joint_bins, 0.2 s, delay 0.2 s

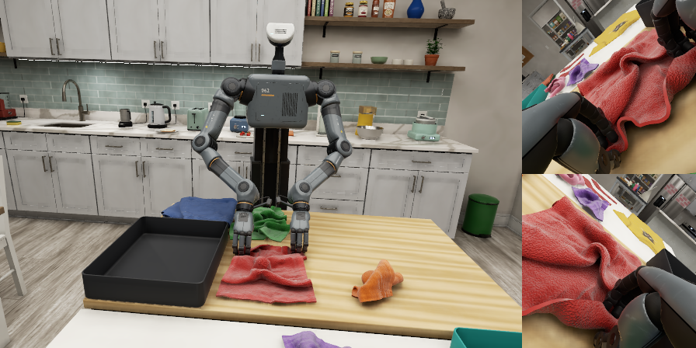R joints 22 30 -54 75 -5 -50 76, 596 -172 797, 5 -1 -100, 98 -18 6, 28, tips 17 26 123, 26 70 125, 6 71 125, -15 70 121. L joints 28 17 -64 67 -10 -43 71, 588 11 797, 12 0 -99, -98 18 -12, 9, tips 17 -36 122, 25 -61 124, 6 -63 124, -14 -61 121. Torso joints 790. Base. Camera 1638 -246 1388, -95 11 -28, 10 99 3

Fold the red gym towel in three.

127 128 128 129 128 127 128 0 129 142 122 127 119 126 128 123 126 128 128 128 128 128 128 128 128 128 128 4 129 119 126 128 132 127 128 130 128 128 130 128 128 128 128 128
